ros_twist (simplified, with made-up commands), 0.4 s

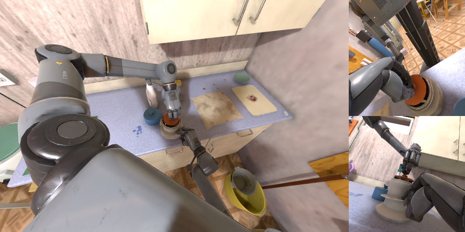R 392 167 60, 21 82 -53, 52 36 77, 0, tips 24 44 81, 24 50 125, 6 44 75, -13 40 67. L 416 233 159, -1 1 -100, 66 75 0, 23, tips 17 -24 123, 25 -63 125, 6 -63 125, -13 -40 66. Base. Head 30 54. Camera 113 36 647, 51 29 -81, 50 -87 0

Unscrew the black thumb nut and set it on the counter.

right_twist: {linear: {x: 0.000, y: 0.000, z: 0.000}, angular: {x: 0.00, y: 0.00, z: 0.00}}
right_gripper: {position: 0.000}
right_thumb: {thumb_x: 0.000, thumb_y: 0.000, thumb_z: 0.000}
right_index: {index_x: 0.000, index_y: -0.004, index_z: 0.000}
right_middle: {middle_x: 0.000, middle_y: 0.000, middle_z: 0.000}
right_ring: {ring_x: 0.000, ring_y: 0.000, ring_z: 0.000}
left_twist: {linear: {x: 0.001, y: 0.000, z: 0.003}, angular: {x: 0.01, y: -0.01, z: 2.00}}
left_gripper: {position: 0.006}
left_thumb: {thumb_x: 0.002, thumb_y: -0.026, thumb_z: -0.009}
left_index: {index_x: -0.002, index_y: 0.019, index_z: -0.008}
left_middle: {middle_x: 0.000, middle_y: 0.017, middle_z: -0.007}
left_ring: {ring_x: 0.000, ring_y: 0.000, ring_z: -0.013}
cmd_vel: {linear: {x: 0.000, y: 0.000}, angular: {z: 0.000}}
head: {pan: 0.00, tilt: 0.00}
